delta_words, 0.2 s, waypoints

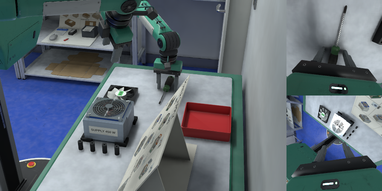R -95 426 962, -22 88 42, 41 48 -78, 55. L 99 769 1348, 0 100 0, -96 0 27, 61. Base. Camera 795, 0 52 86, 100 0 0

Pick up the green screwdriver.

R right 0 L down 1 near 1 tipaway 0 B500500500
